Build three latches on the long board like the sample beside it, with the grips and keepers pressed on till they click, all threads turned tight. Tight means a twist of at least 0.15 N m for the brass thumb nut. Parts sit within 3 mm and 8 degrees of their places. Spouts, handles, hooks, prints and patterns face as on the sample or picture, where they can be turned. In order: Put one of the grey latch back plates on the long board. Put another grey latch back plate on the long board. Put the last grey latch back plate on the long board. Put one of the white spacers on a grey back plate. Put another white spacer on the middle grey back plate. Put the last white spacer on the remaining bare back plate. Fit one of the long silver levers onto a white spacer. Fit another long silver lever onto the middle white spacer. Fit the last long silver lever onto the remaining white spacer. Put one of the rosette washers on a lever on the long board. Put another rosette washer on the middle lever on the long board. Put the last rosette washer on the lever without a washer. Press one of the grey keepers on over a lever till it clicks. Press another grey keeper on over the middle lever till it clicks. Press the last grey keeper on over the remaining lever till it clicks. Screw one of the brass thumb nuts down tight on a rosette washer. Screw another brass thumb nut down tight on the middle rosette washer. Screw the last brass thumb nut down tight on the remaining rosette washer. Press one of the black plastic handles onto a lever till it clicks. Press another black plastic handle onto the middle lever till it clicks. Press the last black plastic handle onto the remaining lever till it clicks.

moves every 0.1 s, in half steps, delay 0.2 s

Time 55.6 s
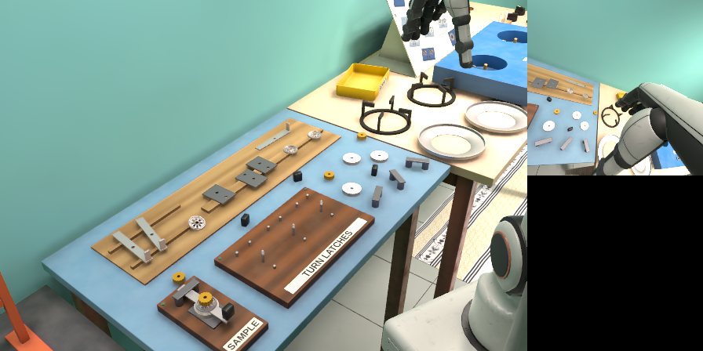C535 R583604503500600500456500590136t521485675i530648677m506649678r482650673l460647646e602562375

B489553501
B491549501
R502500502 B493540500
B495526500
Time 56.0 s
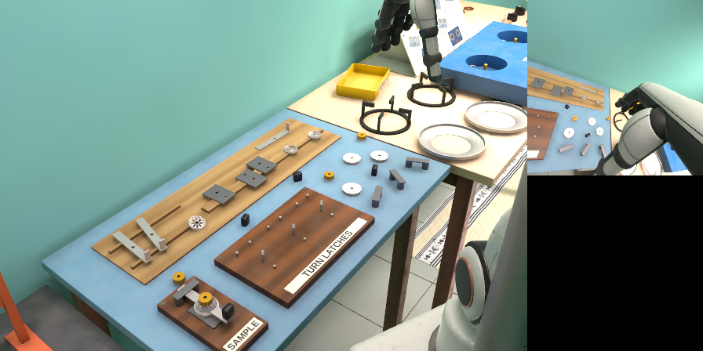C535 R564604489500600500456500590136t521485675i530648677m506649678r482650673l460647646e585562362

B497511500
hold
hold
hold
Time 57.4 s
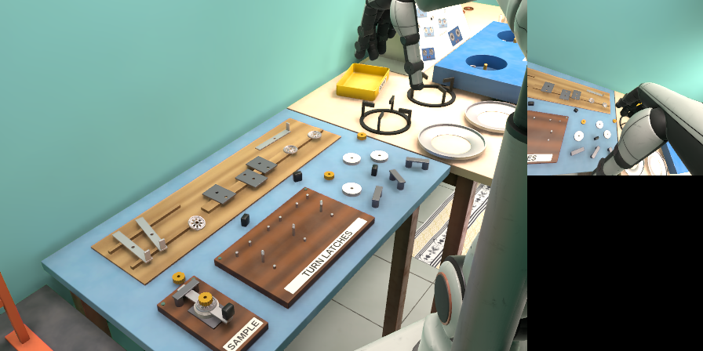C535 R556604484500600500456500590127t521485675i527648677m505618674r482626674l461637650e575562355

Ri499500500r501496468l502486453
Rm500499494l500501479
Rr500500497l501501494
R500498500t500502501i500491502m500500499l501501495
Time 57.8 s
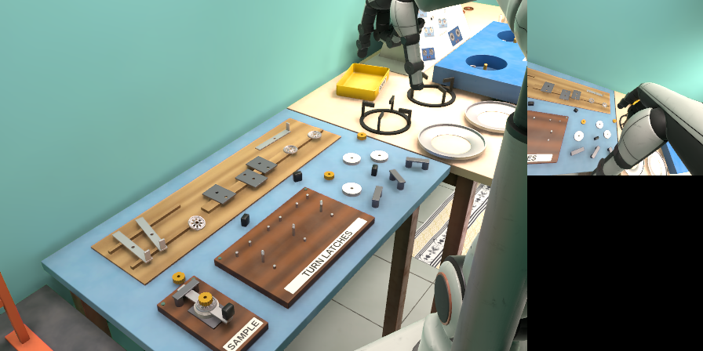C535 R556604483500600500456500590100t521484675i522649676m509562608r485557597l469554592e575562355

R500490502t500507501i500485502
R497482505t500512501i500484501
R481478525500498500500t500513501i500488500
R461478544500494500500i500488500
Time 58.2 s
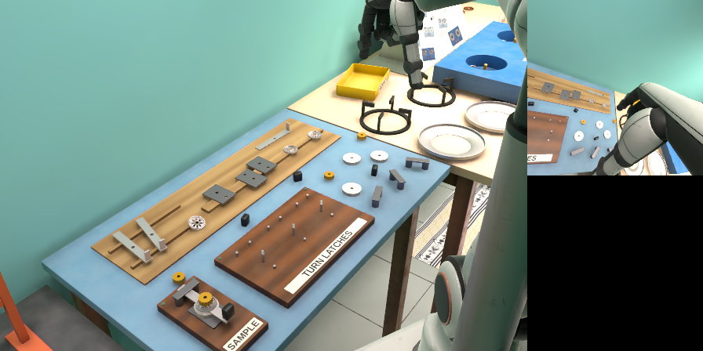C535 R556603484500600500456500590092t522486676i522638678m509562606r486557594l470556585e575562355

R436482543500492500500i500488500
R419486530500490500500t500503498i500488500
R412490530500488502500t500509499i500495500
R411496540500488502500t500511500i500496500
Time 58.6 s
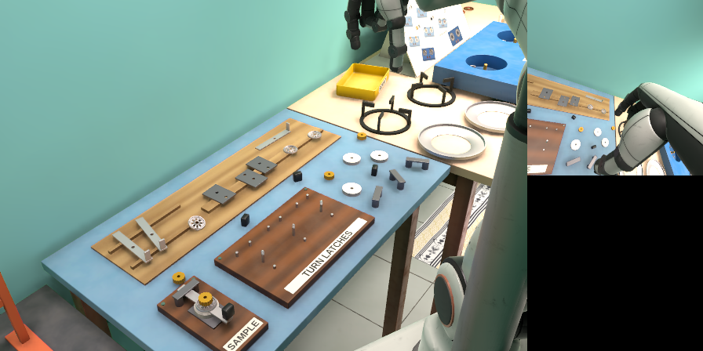C535 R548599491501600500453501588070t522500677i522621678m509562606r486557594l470556585e576560364

R410500549502490502500t500513500
R411502551502490502500t500506500i499500500
R416512547501490504500t500508500i500490499m500500498r500500498l500500499
R418528547501490504500t500501500i500499500m500500499r501500500l500499500
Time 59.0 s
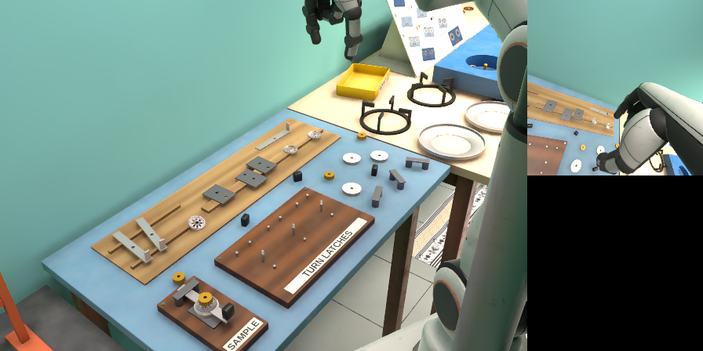C535 R528598499502600499446501584054t522512677i522614678m509562606r486557594l470556585e576559378

R426546543503490503500t499501500i501500500m500500501l500500501
R433562538503490503500t500503500i500504500m500500501r500500501
R443576531503492503500
R456584524503492503500
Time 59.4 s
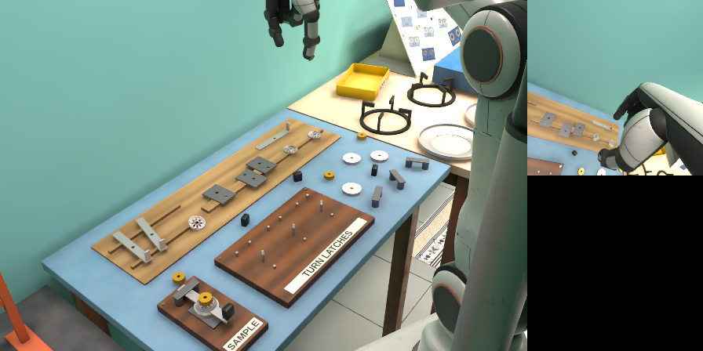C535 R511603509501600499440501580048t522517677i522611678m509562605r486557594l470555585e571560392

R465592518502492502500
R473596516500494502500
R480596513501494504500
R484600510503494503500
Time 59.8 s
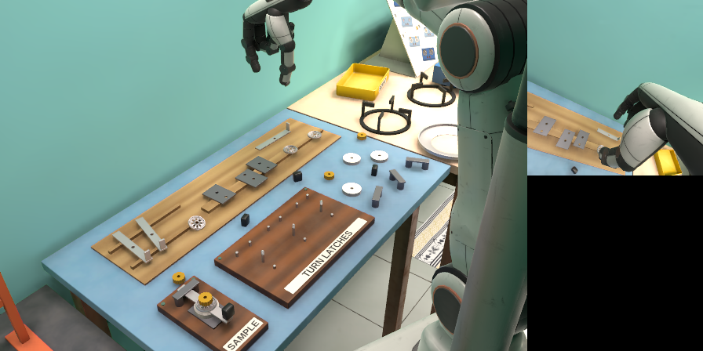C535 R500622515501600499434501575045t522520677i522612678m509562605r486557594l469556585e567561399

R489600507502494502500
R491600504502494502500
R495602503502494502500
R496598501500494502500
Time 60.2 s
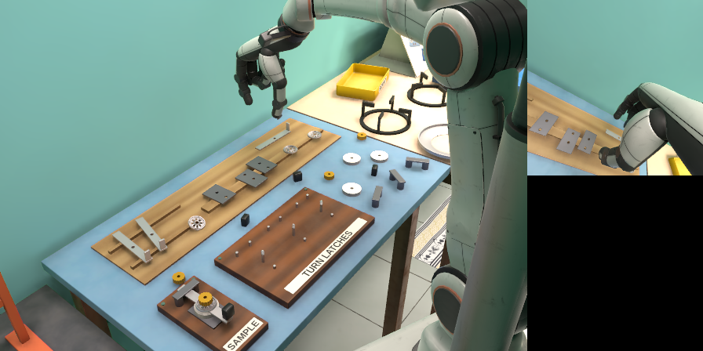C535 R495643518501600499431501572045t522520677i522612678m509562605r486557594l469556585e564563405

R500586500500494502500
R502574500
R502550500502498502500
R502530498
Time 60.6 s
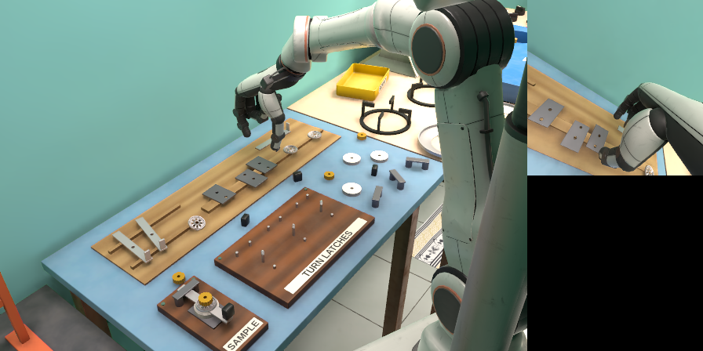C535 R494664519500600499427501569045t522520677i522612678m509562605r486557594l469556585e562565411

R502512500
hold
hold
hold
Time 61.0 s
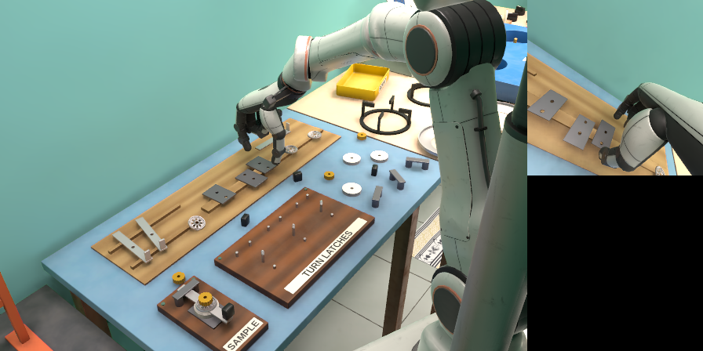C535 R494672519500600500427500568045t522520677i522612678m509562605r486557594l469556585e561566413

R502498498
R503498497
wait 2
R502498498
hold
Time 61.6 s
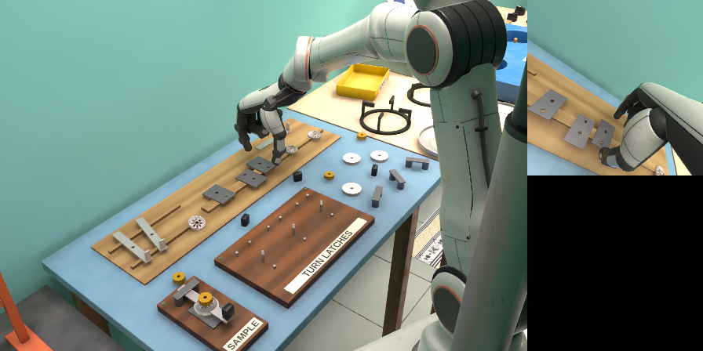C535 R494672518500600500427500568045t522520677i522612678m509562605r486557594l469556585e561566413

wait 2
R499502496500498500500
R499504494
R501508494
R501508496
R499508496
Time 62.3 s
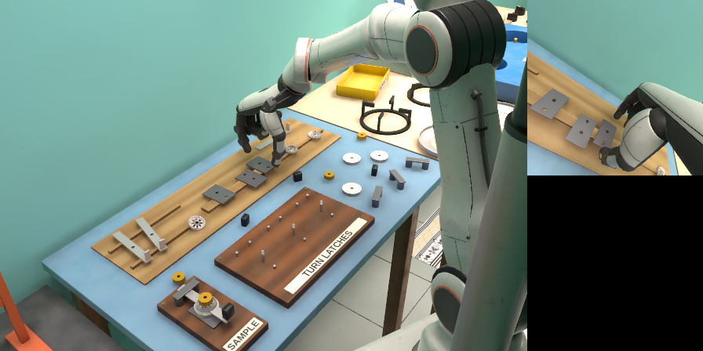C535 R494673518500600500426500567045t522520677i522612678m509562605r486557594l469556585e561566413

R499506496
R502504498
R502504500
R502506500
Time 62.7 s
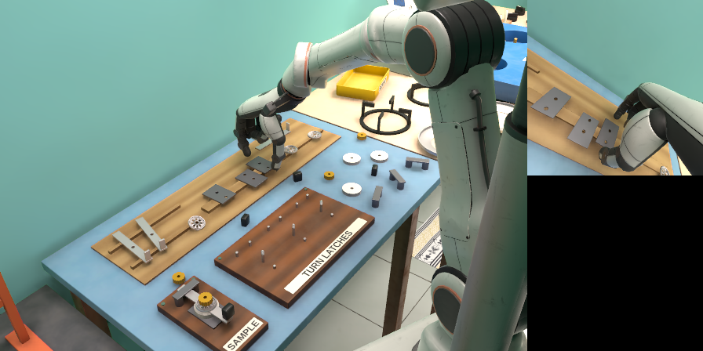C535 R494675517500600500426500567045t522520677i522612678m509562605r486557594l469556585e561566413

R502508498
R502508498
R502508498
R502508498
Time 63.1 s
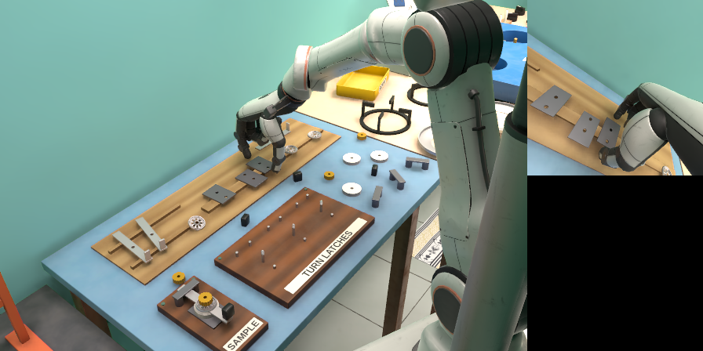C535 R494677517500600500426500567045t522520677i522612678m509562605r486557594l469556585e560567414

R502506500
R502506500
R502498498
R502498498t499500500
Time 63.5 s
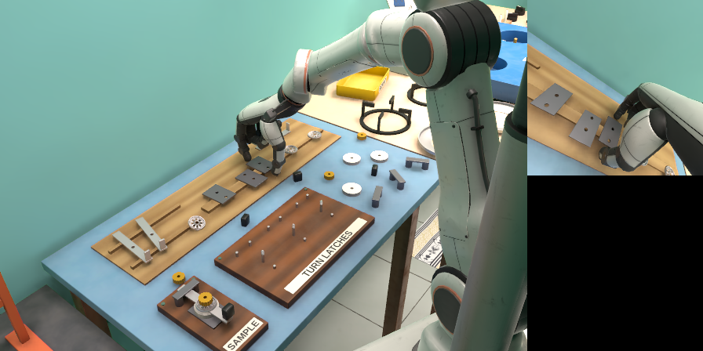C535 R494678518500600500426500567045t522520677i522612678m509562605r486557594l469556585e560567415

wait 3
Ri500501501
hold
R502498500
R502498500t500501500i499500500
Rt500506500i499495500
Ri500494500
R502496498t500505500i500494500
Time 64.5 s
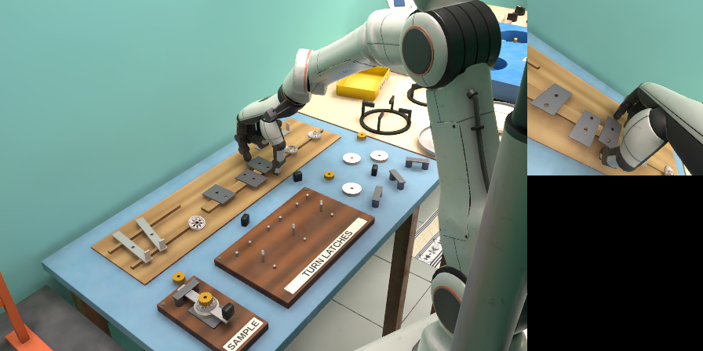C535 R494678518500600500426500567045t521521677i521612678m509562605r486557594l469556585e560567415

Rt500504500i500493500
R502498498t500499500i500498500
Rt501504499i501495499m500500499r500500499l501500499
Rt501508499i501492498m500500496r500500496l501500496
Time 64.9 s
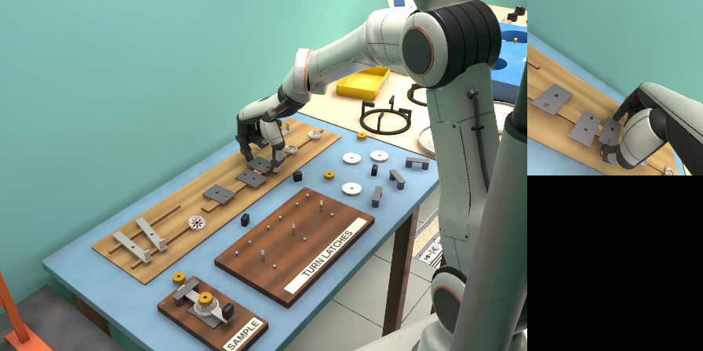C535 R494678517500600500426500567037t521526677i521606679m509562605r486557594l469556585e560567415

Rt501511498i501490498m500500495
R502498500m500500495r500500496l501501496
R504498501t500511499i501490499m500500495r500500496l501501496
R507498505m500500496r500500496
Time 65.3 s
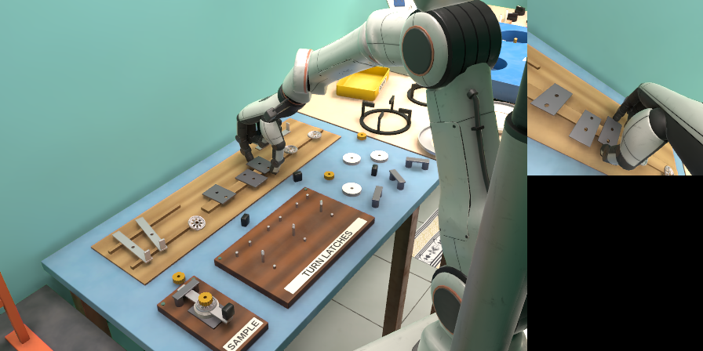C535 R494678517500600500426500567036t522526676i521605678m509562601r486557590l470556582e560567414

R512498506m500500496r500501496l500501497
R513498505m500500496r500501496l500501497
R513498505m500500496r500501496l500501497
R512498508m500500496r499501496l500501497
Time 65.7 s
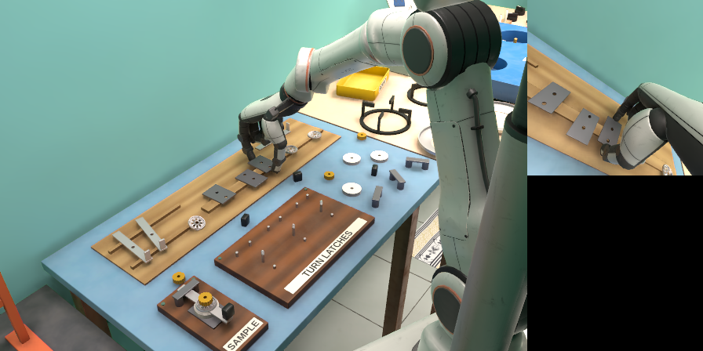C535 R495678519500600500426500567036t521527677i521605678m509562595r486557585l470557577e560567415

R512498508
R512498506m500502498r499502498l500501498
R509498504t500510499
Rt500505499i500495499m500501500r500501500
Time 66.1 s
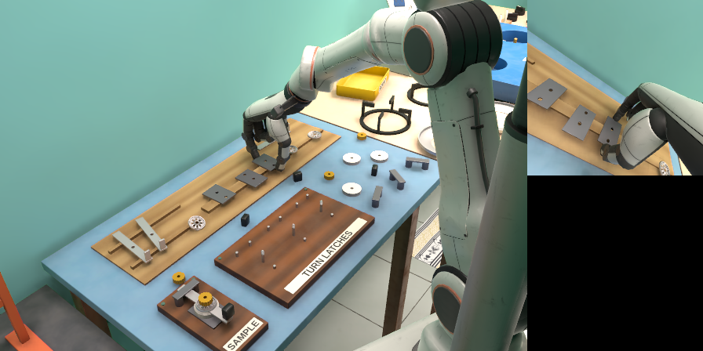C535 R498678520500600500426500567036t521527677i521605678m509562590r486558581l469559574e561567416

Rt500500499i500501500m500498501r500499501l500499501
R502498500t500499500
Rt500499500i500501500
Rt500498500i500502500
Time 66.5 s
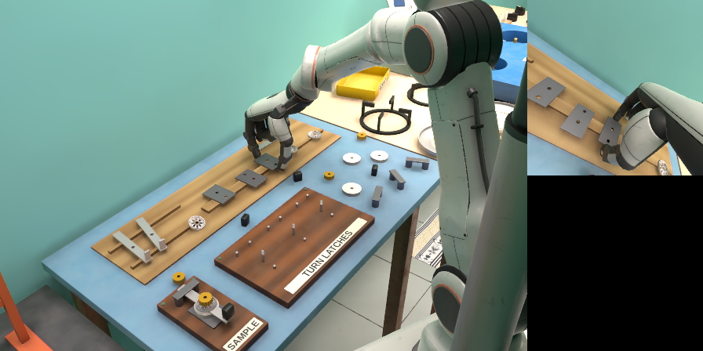C535 R498678521500600500426500567038t521525676i521606678m509562590r486559581l469559573e561568416

Rt500497500i500503500
Rt500495500i500505500m500500506r500500504l501498503
Rt500497500m500500509r500499505l502497504
Rm500500509l501498507
Rm500500508r500499507
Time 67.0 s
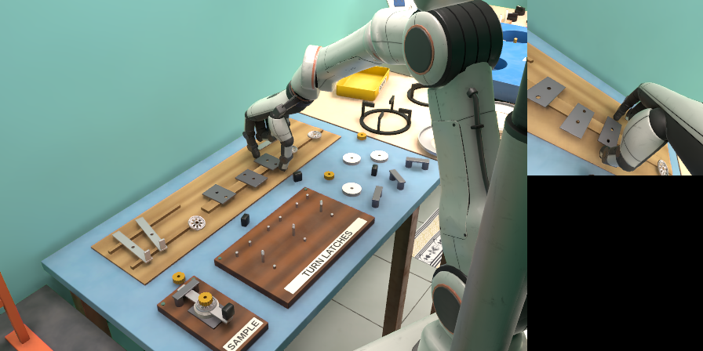C535 R498678521500600500426500567043t521522676i521610678m509561592r486558582l469558575e561568416

Rl501500505
Rm500501503r500501505
Rr500500503l501500502
Rm500500501r500500502
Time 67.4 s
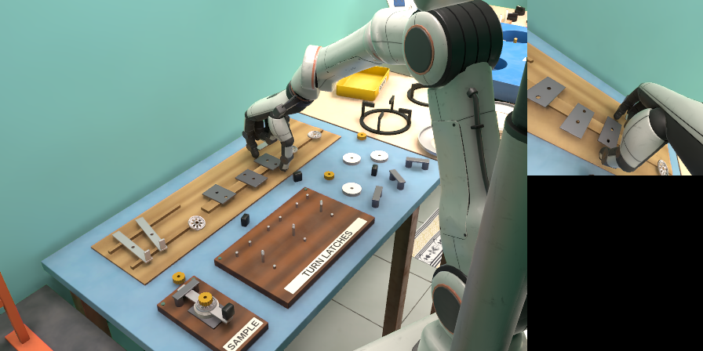C535 R498678521500600500426500567045t521520676i521612678m509561604r486557591l469555582e561568416

Rl500500501
R502490500
R502480498
R502456498500492500500
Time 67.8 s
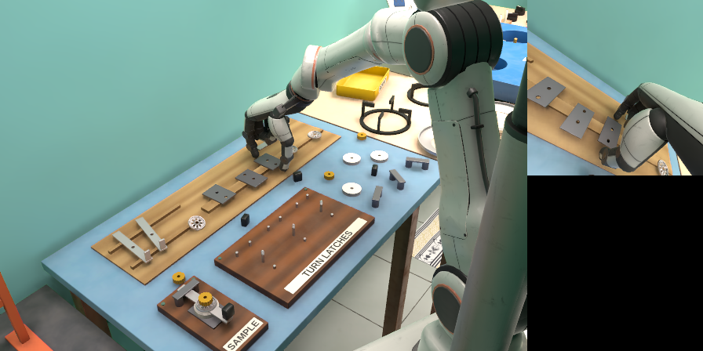C535 R498678521500600500426500567045t521520676i521612678m509562605r486557593l470555584e561568416

R499430496500478500500
R495418487500468500500
R488422476500464500500
R485448469498466500500
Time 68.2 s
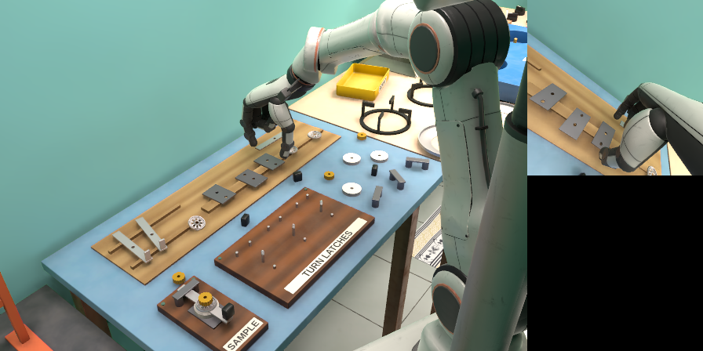C535 R498667520500600501420500559046t521520676i521612678m509562605r486557594l470555585e562566414

R482478465498472500500
R485498471498480500500
R489502478498486500500
R495502489498492500500
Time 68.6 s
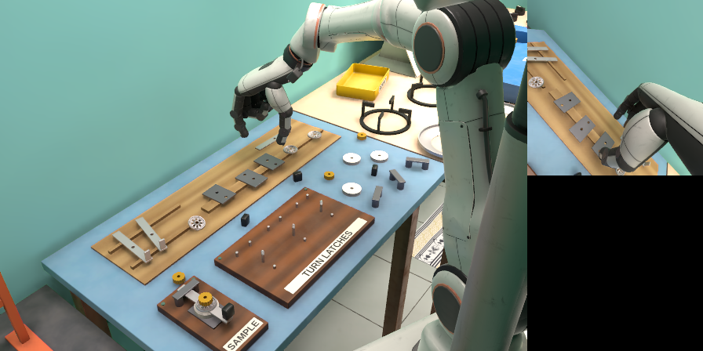C535 R495658514500600501408500539046t521520676i521612678m509562605r486557594l470555585e563566412

hold
hold
hold
Rt500499500i500503500
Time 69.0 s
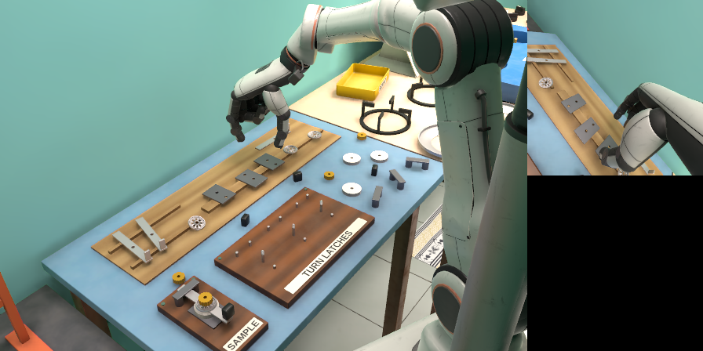C535 R493659512501600500406500535046t521520676i521612678m509562605r486557594l470555585e563566413

Rt500490502i500512502
Rt500478502i500524501
Rt501474500i501524499
Rt500476497i500521496
Ri500512497
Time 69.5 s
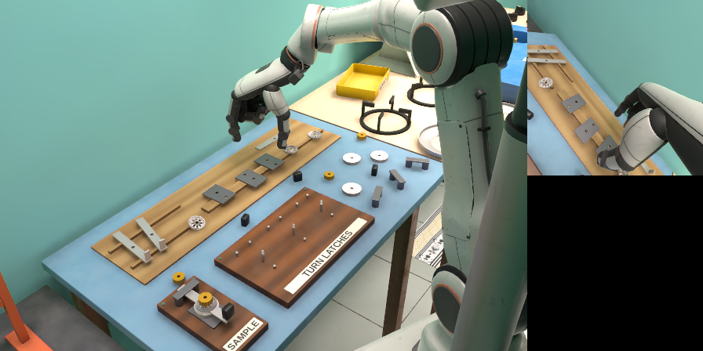C535 R493659512500600500406500535065t521508678i521628680m509562605r486557594l470555585e563566413

hold
hold
Rt500504501i500499500
R502492498t500510502i500494502
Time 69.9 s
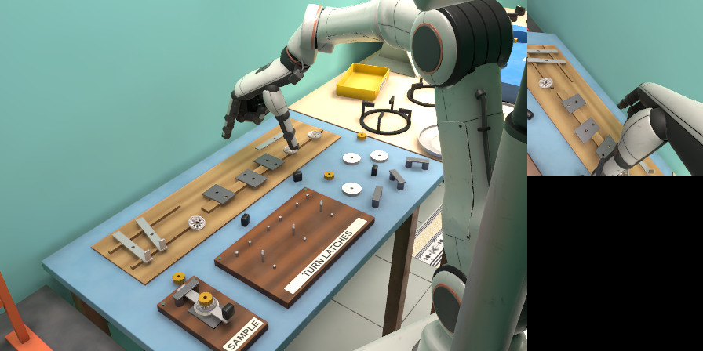C535 R493659512500600500406500535099t521485675i521649676m509562605r486557594l470555585e563566413

R502488498t500515501i500489502
R499486496500492502500t500512500i500485501
R498488492500484502500t500509500i500488500
R498490490500480500500t500510500i500490500
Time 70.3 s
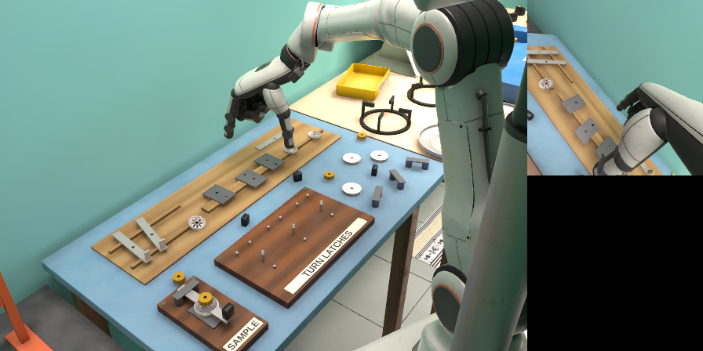C535 R493657512500600500406500534080t521498677i521638679m509562605r486557594l470555585e563566412

R495494489500480500500t500512500i500489500
R495498487500478500500t500510500i500489500
R495498487500478500500t500510500i500490500
R495496489500478500500t500509497i500489493
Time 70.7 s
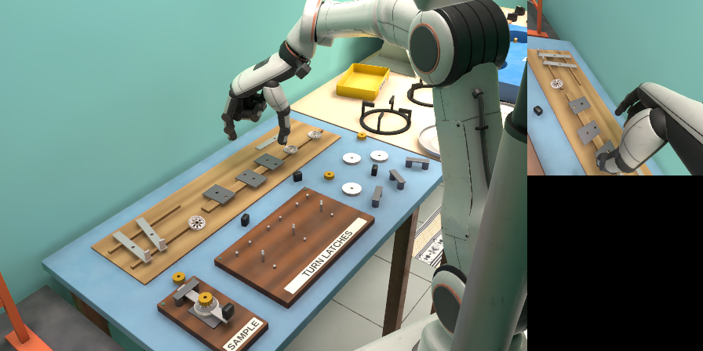C535 R492656510500600500402500520059t521511677i521622678m509562605r486557594l470555585e562566414

R495498489498478500500t500509492i500489487
R495500489498478500500t501509485i502489480
R495504489500478500500t501506487i501496491
R495506489500480500500t500503492i501497493
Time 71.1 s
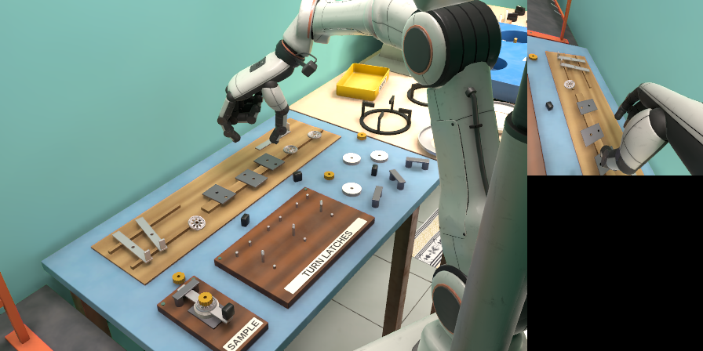C535 R491656508500600500400500503038t522524671i522606667m509562605r486557594l470555585e561568417

R495510489498480500500t501508492i501494497
R498512490498478500500t501503494i501499497
R498516492500478500500t503500496i500501499
R499516494500478500500t502498499
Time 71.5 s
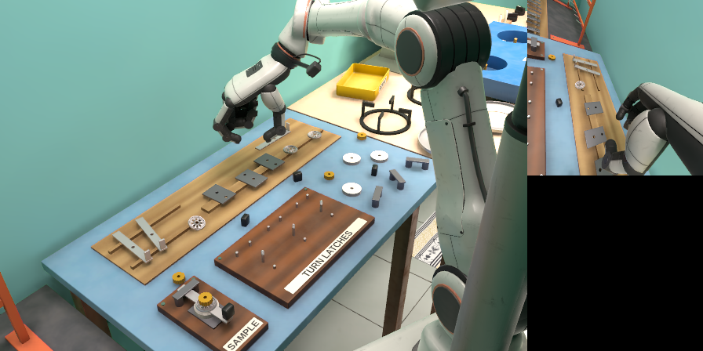C535 R490658505500600500401500487026t523533657i524599657m509562605r486557594l470555585e560570420

R499516494498478500500t500499500
R499518496498478500500t498500500
R499520496500478500500
R501518496500480500500
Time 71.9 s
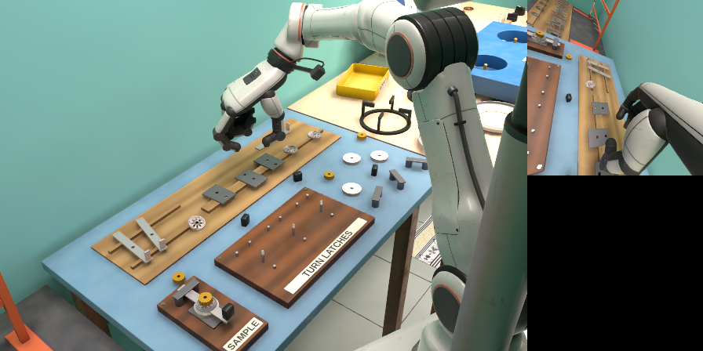C535 R489662504500600500405500470028t525532655i523601656m509562605r486557594l470555585e558573425

R501518496500480500500
R500520498500478500500
R500520498500478500500
R500520498498478500500
